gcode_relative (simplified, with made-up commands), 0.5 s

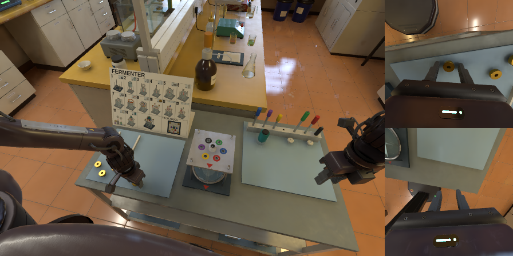R 431 -279 272, 0 0 -100, 36 -93 0, 34. L 337 339 25, 0 1 -100, 17 99 0, 47. Base. Camera 128 23 749, 60 18 -78, 29 -96 0

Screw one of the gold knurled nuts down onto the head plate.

T1 G91 G1 X-0.3 Y0.2 Z0.2
T2 G91 G1 X-0.5 Y-1.0 Z-1.5 A0.0 B0.1 C0.0 S6.7
